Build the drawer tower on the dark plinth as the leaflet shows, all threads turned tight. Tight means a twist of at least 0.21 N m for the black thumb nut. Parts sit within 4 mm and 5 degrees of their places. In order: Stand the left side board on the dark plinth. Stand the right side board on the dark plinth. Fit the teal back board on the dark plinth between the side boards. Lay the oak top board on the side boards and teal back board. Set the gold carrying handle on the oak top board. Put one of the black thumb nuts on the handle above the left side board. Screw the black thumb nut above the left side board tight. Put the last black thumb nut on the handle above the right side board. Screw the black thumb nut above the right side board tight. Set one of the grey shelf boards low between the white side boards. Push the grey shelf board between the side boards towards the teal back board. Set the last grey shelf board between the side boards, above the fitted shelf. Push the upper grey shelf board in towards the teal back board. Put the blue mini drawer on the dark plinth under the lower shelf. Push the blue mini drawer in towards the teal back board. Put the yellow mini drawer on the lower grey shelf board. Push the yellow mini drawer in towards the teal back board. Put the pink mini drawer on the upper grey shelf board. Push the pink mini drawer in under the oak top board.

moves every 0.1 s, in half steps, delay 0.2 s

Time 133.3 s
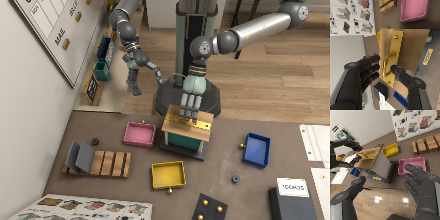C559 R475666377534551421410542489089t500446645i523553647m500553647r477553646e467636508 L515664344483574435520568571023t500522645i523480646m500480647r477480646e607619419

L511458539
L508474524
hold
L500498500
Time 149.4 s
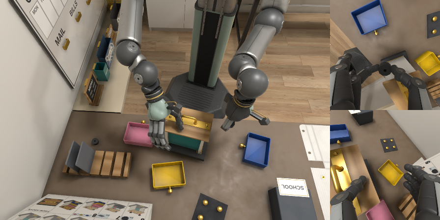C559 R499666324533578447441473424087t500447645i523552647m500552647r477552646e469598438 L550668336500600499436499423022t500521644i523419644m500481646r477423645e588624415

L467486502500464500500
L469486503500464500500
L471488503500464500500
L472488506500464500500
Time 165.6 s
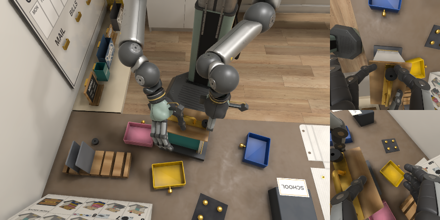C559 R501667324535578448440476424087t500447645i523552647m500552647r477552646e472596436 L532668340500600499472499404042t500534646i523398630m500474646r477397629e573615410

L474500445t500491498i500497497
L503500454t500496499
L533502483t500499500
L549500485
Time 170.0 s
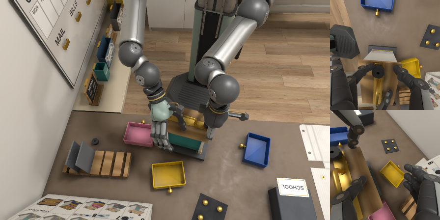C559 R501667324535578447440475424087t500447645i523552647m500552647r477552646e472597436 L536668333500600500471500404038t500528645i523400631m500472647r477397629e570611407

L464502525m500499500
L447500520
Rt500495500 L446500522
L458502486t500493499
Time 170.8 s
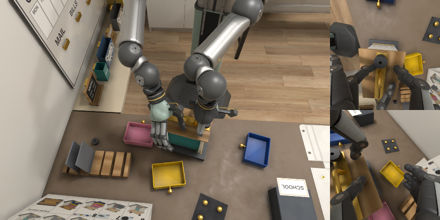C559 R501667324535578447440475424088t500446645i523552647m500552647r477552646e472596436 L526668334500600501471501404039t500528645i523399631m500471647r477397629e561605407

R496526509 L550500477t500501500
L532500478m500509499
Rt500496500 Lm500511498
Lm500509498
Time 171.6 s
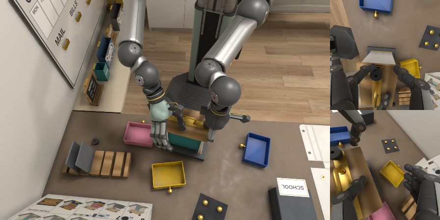C559 R501667324535578448440476424087t500447645i523552647m500552647r477552646e472597436 L535668330500600500471500404038t500528645i523399631m500473647r477397629e566607406

L522496543498498499500m500507499e554548517
L518498563e570560523
L487502544m500497501e521526517
L460500519m500495501e471494508
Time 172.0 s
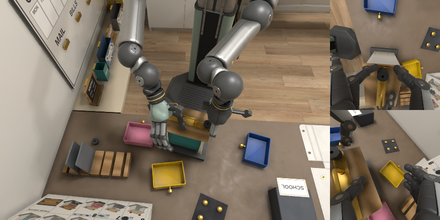C559 R501667324535578448440476424088t500446644i523552647m500552647r477552646e472596436 L537668338501600499471499404031t500528645i523399631m500479645r477397629e576615409

L447500520t500499500m500495501
Rt500495501 L451500511502502501500t500497500
L463502468t500492499
L484500442
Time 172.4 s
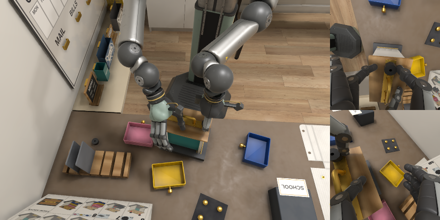C559 R501667324535578448440476424088t500446644i523552647m500552647r477552646e472596435 L528668340500600499472499404040t500533645i523399631m500474646r477397629e570614410

L511500466t500498500
L540500486
L550500481m500505499
L552500488m500507499
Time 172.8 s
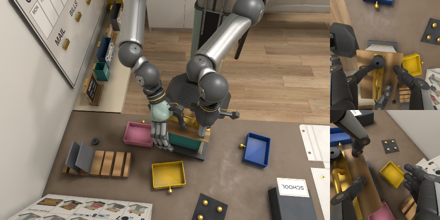C559 R502667324535577447440476424088t500446645i523552647m500552647r477552646e472596436 L528668333500600500471500404040t500528645i523399631m500469647r477397629e563606407

L547498529m500512498
L522502558e567554522
L485502544m500501500
L459500522
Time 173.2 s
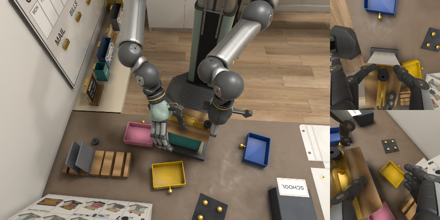C559 R501667324535578448440476424088t500446645i523552647m500552647r477552646e472596436 L537668338500600499471499404034t500528645i523399631m500475646r477397629e576615409

L446500522m500498501
L449500510t500497499
L459500469t500493498m500499500
L483500444t500493499
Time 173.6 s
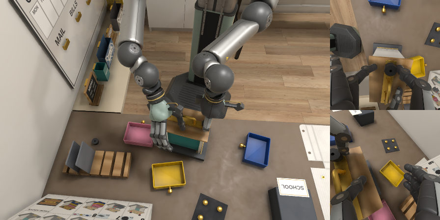C559 R501667324535578448440476423087t500447645i523552647m500552647r477552646e472596436 L530668340500600499472499404042t500535646i523399631m500474647r477397629e573615410

L513500467t500498500
L541500484
L551500479m500505499
L551500490m500509499
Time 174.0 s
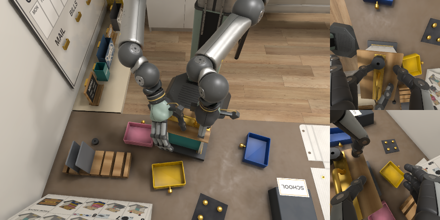C559 R502667324535577447440475424088t500446645i523552647m500552647r477552646e472597436 L529668333500600500471500404043t500528645i523399631m500467647r477397629e565608407

Rt500495500 L544498530m500512498e559546513
L520500559m500506499e566554524
L484502545m500501500
L457500522m500498501
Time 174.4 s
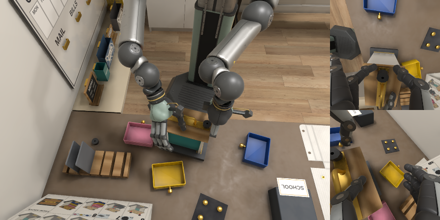C559 R501667324535578448440476424088t500446645i523552647m500552647r477552646e472596436 L537668338500600499471499404034t500528645i523399631m500476646r477397629e576616409

R498524506 L449500521
L451500521
L460500504t500494499m500499500
L488500482t500491499
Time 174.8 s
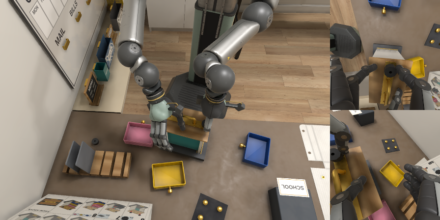C559 R501667324535578448441476423088t500446645i523552647m500552647r477552646e472596435 L529668341500600499472499404042t500535646i523399631m500474647r477397629e571615411

L518498475t500497499
L532500478
L525500486
hold
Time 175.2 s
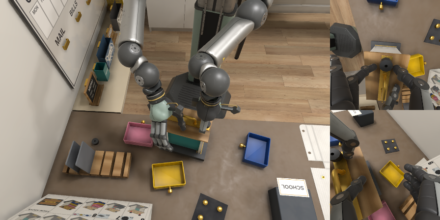C559 R501667324535578447440475424088t500446645i523552647m500552647r477552646e472596436 L530668337500600499471500404036t500528645i523399631m500474647r477397629e568612410

hold
hold
hold
Rt500496500
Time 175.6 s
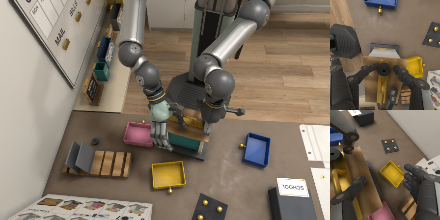C559 R501667324535578447440475424088t500446645i523552647m500552647r477552646e472596436 L531668336500600499471499404036t500528645i523399631m500474647r477397629e569612409

hold
hold
L499500504502500501500t500498500i500499499m500503500
L496500505t500496500m500505500
L497500503m500505500
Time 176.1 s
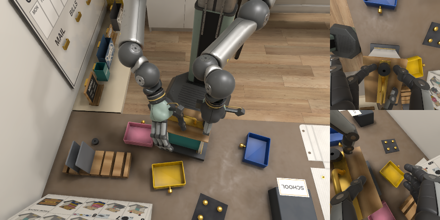C559 R501667324535578447440475424088t500446645i523552647m500552647r477552646e472596436 L532668336500600500471500404036t500528645i523399631m500474647r477397629e569612409

Lt500496500i500498498m500505500
Lt500496500m500505500
Rt500497500 Lt500496501m500501500
Lt500501500m500502499
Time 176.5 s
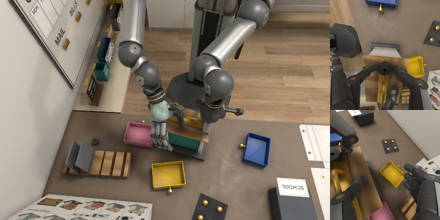C559 R501667324535578447440475424088t500446645i523552647m500552647r477552646e472596436 L531669337500600500471500404027t500524645i523400631m500478647r477397629e569612409

Lt500492497i500499499m500516494r500502502
Lt500483493i500502501m500530487r500506505
Lt500476489i500505504m500538480r500506505
L500498500500502500500i500506504m500536481r500506505
L500498500500514500500t500476490i500504503m500536481r500506505
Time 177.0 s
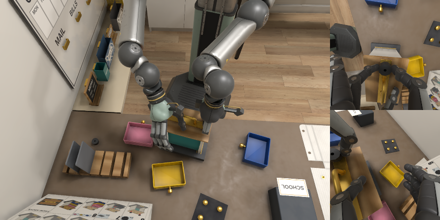C559 R501667324535578447440475424088t500446645i523552647m500552647r477552646e472596436 L531669337500600500471500404023t500522644i523403634m500481646r477401632e569612409

L500498500500526500500i500502502r500507505
L502498501500530500500r500507505
L502498501499530502500i500501500r500507504
L500498500499530502500r500507504
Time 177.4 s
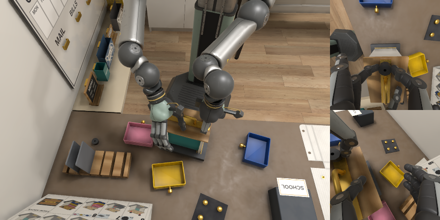C559 R501667324535578448440475424088t500446645i523552647m500552647r477552646e472596436 L531669337500600501456501410022t500521644i523410640m500481646r477409638e570613410

L500498500500532500500i500503502
L500498500500532500500i500505503r500506503
L502498501500530500500
L502498501500530500500
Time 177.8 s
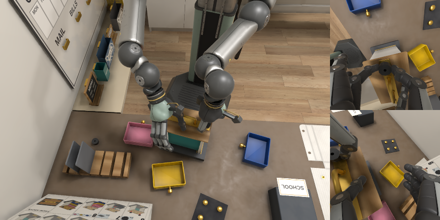C559 R501667324535578447440475424088t500446645i523552647m500552647r477552646e472596436 L531669337500600501436500423022t500521644i523413641m500481646r477416643e571614410

L499498502499532502500i500502501r500504502
Rt500497501 L499498502499532502500
L500498500500530500500
L500498500500530500500
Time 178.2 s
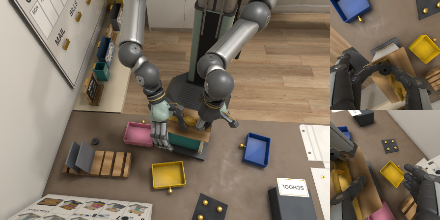C559 R501667324535578448440475424088t500446645i523552647m500552647r477552646e472597436 L531669337500600500420500440022t500521644i523417643m500481646r477421645e572616411

L500498500499532502500
L502498501499532502500
Rt500497500 L501498503500528500500
L499498502500518500500
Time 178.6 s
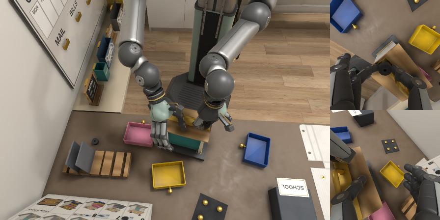C559 R501667324535578448440476424088t500446645i523552647m500552647r477552646e472596436 L531669337500600500408500460022t500521644i523417643m500481646r477422645e573617412

hold
hold
hold
hold
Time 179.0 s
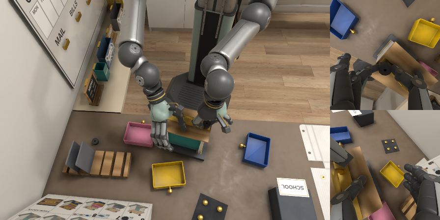C559 R501667324535578448440476424088t500446645i523552647m500552647r477552646e472596436 L531669337500600500405500467022t500521644i523417643m500481646r477422645e573617412

Lt500488496m500519493
Lt500501500m500501500
Lm500499500
hold
Lt500500499
Lt500501500m500500499
Lt500505500i500499499m500496500r500498499
Lt500506500i500490494m500494500r500487493
Li500487492r500486492
Lt500502500i500488491m500498500r500486492
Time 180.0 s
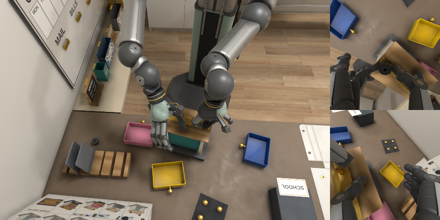C559 R501667324535578447440475424088t500446645i523552647m500552647r477552646e472596436 L531668337500600500405500468033t500527644i523415642m500476647r477418644e573617412

Li500492494r500488491
L500498500i500493494r500490492
L500498500500486500500i500492493r500493494
L502500501500460500500i500496497
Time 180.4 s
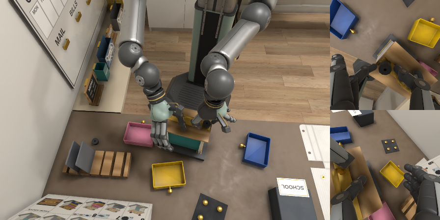C559 R501667324535578447440475424088t500446645i523552647m500552647r477552646e472596436 L531668337500600500405500468037t500529644i523403634m500473647r477402633e573617412

L502502501500444500500i500496497r500498498
L500500500501438498500i500498498
L500500500501438498500r500499499
L500500500501438498500i500498498
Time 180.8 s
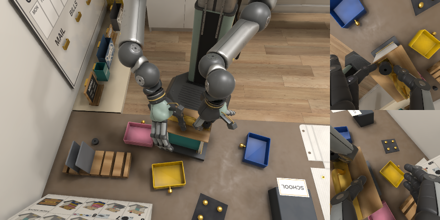C559 R501667324535578447440475424088t500446645i523552647m500552647r477552646e472596436 L531669337499600500420500440037t500529644i523398630m500474647r477398630e573616412

L500500500500446500500
L500498500498458499500
Rt500497500 L500498500499466497500
L500498500501470498500
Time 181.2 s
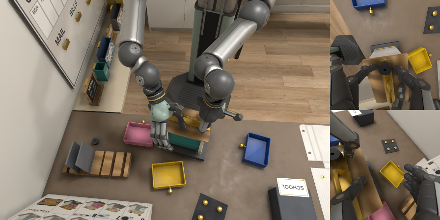C559 R501667324535578448440475424088t500446645i523552647m500552647r477552646e472596436 L531669337500600500456500410037t500529644i523399631m500474647r477398629e570613410

L500498500500478500500
hold
L500498500500498500500
hold
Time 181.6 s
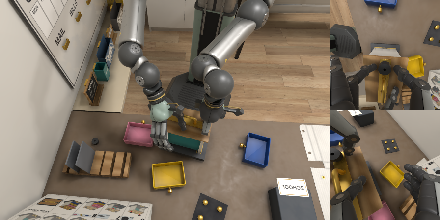C559 R501667324535578447440475424088t500446645i523552647m500552647r477552646e472596436 L531668336500600500471500404037t500529644i523399631m500474647r477398629e568611409

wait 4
L502500501t500497501i500498498m500504500
L504502501t500494501m500505500
Lt500491500m500505500
Lt500495500i500498498m500505500
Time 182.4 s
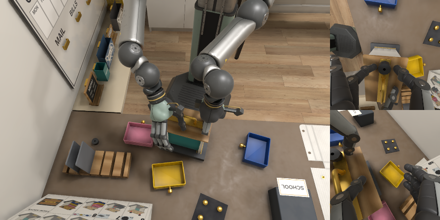C559 R501667324535578447440475424088t500446645i523552647m500552647r477552646e472597436 L531668336500600500471500404034t500528645i523399631m500475647r477398629e568611409

Lt500495500m500501500
Lt500491497i500499499m500514495r500502502
Lt500482493i500502502m500528488r500504504
Lt500476488i500505504m500537480r500506505
Li500507505m500536481r500506505
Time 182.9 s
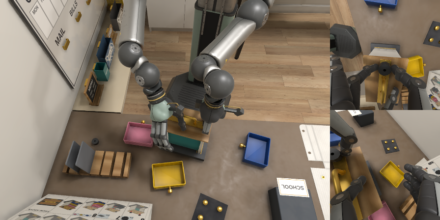C559 R501667324535578447440475424088t500446645i523552647m500552647r477552646e472597436 L531669336500600500471500404025t500522645i523400631m500478647r477398629e568611409

Lt500476489i500507505m500537481r500506505
Li500507505r500507505
Li500507504r500507505
L499496502i500507504r500506504
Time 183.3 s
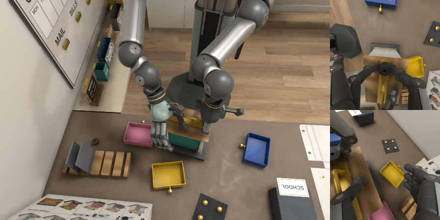C559 R501667324535578448440476424088t500446645i523552647m500552647r477552646e472596436 L531669336500600500471500404023t500520644i523408637m500480646r477405636e568611409

L499494502i500505503r500506504
Li500506503
hold
Rt500498501
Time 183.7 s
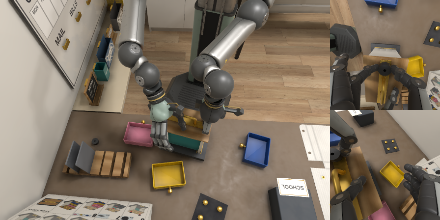C559 R501667324535578448440476424088t500446645i523552647m500552647r477552646e472596436 L531669336500600500471500404022t500521644i523415642m500480646r477412640e568611409

Li500503501
L499494502500508500500
L499494502500518500500
L500496500500526500500
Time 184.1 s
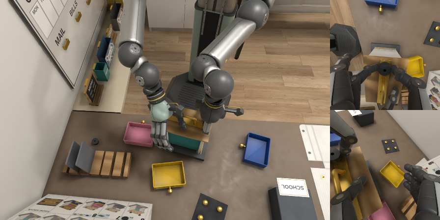C559 R501667324535578448440476424088t500446645i523552647m500552647r477552646e472596436 L531669336500600500469500405022t500521644i523421645m500480646r477415642e569612409

L500496500499530502500
L499494502499530502500
L499496502500530500500
L499496502500530500500
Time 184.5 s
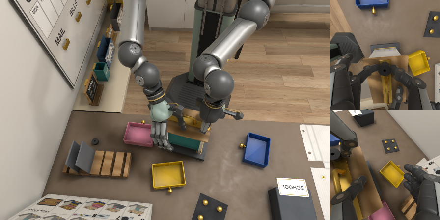C559 R501667324535578448440476424087t500447645i523552647m500552647r477552646e472596436 L531669336500600500451500413022t500521644i523422645m500480646r477415642e570613410

L499494502500530500500
Rt500497500 L499496502500530500500
L499496502499530502500
L499496502499522502500
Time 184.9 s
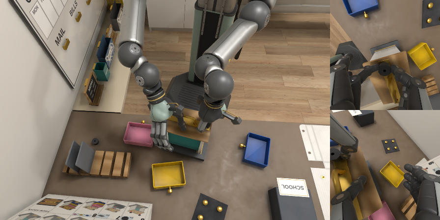C559 R501667324535578448440476424088t500446645i523552647m500552647r477552646e472596436 L531669336501600500433501426022t500521644i523422645m500480646r477415642e571614410

L499496504500510500500
L499496504500504500500
hold
hold
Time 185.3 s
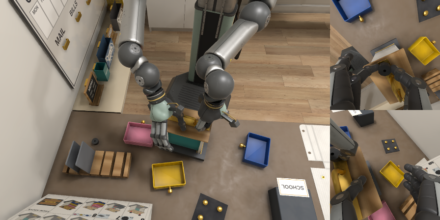C559 R501667324535578448440476424088t500446645i523552647m500552647r477552646e472596436 L531669336500600500426500433022t500521644i523422645m500480646r477415642e571615411

L501496503500512500500
L501496503500524500500
L499496502500530500500
L499496502499530502500
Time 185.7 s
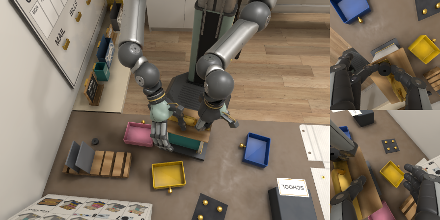C559 R501667324535578448440476424088t500446645i523552647m500552647r477552646e472596436 L531669336501600500420500440022t500521644i523422645m500481646r477415642e572615411

L501496503499530502500
L501496503500528500500
L499496502502516501500
Li500501500m500535482
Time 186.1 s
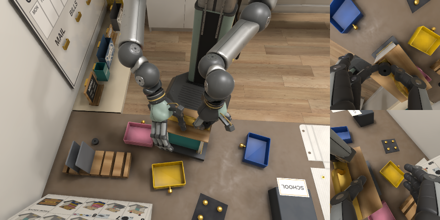C559 R501667324535578448440476424088t500446645i523552647m500552647r477552646e472596436 L531669336500600500410500456022t500521644i523422645m500481646r477415642e573616412

Rt500498501 L499496502500502500500
hold
hold
L502496501t500482493m500527488
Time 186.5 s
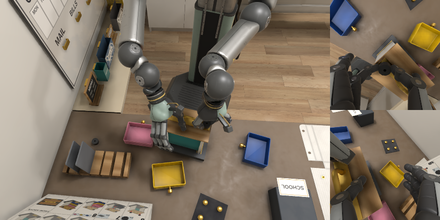C559 R501667324535578448440476424088t500446645i523552647m500552647r477552646e472597436 L531668336500600500408500460022t500521644i523423645m500481646r477415642e573616412

R498522506 Lt500494498m500510497
R497520507 Lt500501500m500500501
R497518507 Lm500499500
R498510506 L502496501
R498500506t500497500 L501494503t500500499m500500499
R498482506 L499482502t500503499i500497499m500497499r500498499
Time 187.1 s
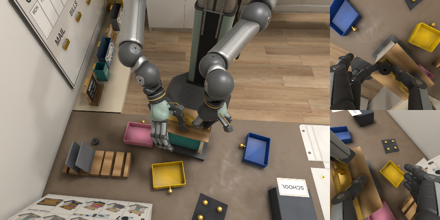C559 R501667324534578448440475424087t500447646i523552647m500552647r477552646e472597436 L531668336500600500408500460026t500523645i523423645m500479647r477415642e573616411

R498462506 L501466503t500507500i500490495m500493499r500493495
R500448504t500500499 L501448503t500509500i500486493m500491499r500492494
R502450505t500501499 L503444503i500486492m500493500
R502468505t500502500 L501462503t500504501i500488492m500497501r500487490
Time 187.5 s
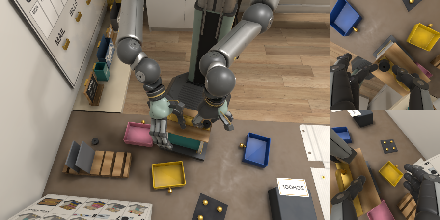C559 R501660324533578447440473424090t500444645i523552647m500552647r477552646e468599438 L531662336500600500408500460037t500528644i523414641m500473646r477411640e575616410

Rt500501500 L501488503i500489492
Li500492493
R499498502 Lm500501500r500496496
Lr500497497
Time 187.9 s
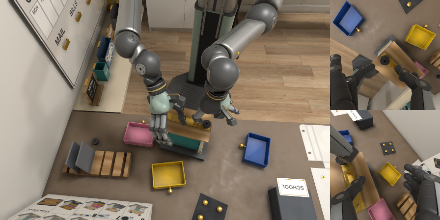C559 R501657324532578447441473424088t500446645i523552647m500552647r477552646e468598438 L531657336500600500408500460044t500532645i523399631m500469647r477400632e576615408

Li500496496r500498498
L502498505i500496496
L502498505
hold
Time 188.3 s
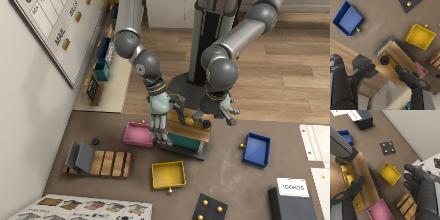C559 R501656324532578447441473424088t500446645i523552647m500552647r477552646e467598438 L531657336500600501408500460044t500532645i523401633m500470647r477398629e576615408

hold
Ri500501500r500501500
Rt500497501i500508500m500503501r500507500 Li500496496
Rt500491502i500520498m500510501r500522498
Rt500484501i500538491m500517500r500534493
Rt500485500i500538486m500518499r500542483 Li500494494
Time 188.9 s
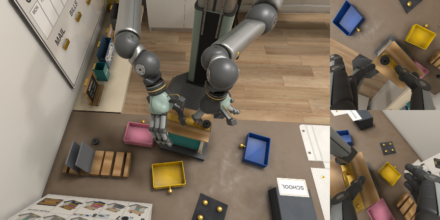C559 R501657324532578447441473424096t500443646i523560647m500556648r477560647e467598438 L531657336500600501408500460044t500532645i523402633m500470647r477398629e576615408

Rt500486498r500529485
Ri500512491r500515489
Rt500496499i500508494r500505495 Li500496496
hold
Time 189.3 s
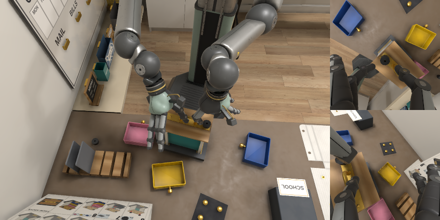C559 R501657324532578447441473424126t500426645i523597633m500574647r477600631e467598438 L531657336500600501408500460044t500532645i523401632m500470647r477398629e576615408

R499496508t500502500m500498500r500502499
R489490523500492506500t500506500m500494500
R473482541499484513500t500508500m500492500
R461482560499480514500t500510500m500490500 Li500496496
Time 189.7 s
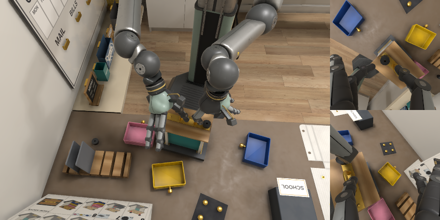C559 R500656326532579447443472423126t500427645i523603629m500571647r477603628e466599439 L531657336500600501408500460044t500532645i523402633m500470647r477398629e576615408

R456486573500478517500t500510500m500490500
R456490579501474520500t500508500m500490500
R460496581501472520500t500507500m500490500
R463500582500472517500t500506500m500489500e448502540 Li500496496
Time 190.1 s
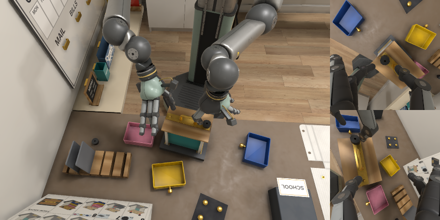C559 R491653340530582452461464415102t500439646i523603629m500559647r477603629e454603448 L531657336500600501408500460044t500532645i523402633m500470647r477398629e576615408

R466502581500472517500t500506499m500489500
R469498578500474517500t500507499m500489500
R471498574502476516500t500507500m500489500e448482533
R475496563502478512500t500508500m500490500e447468526 Li500496496
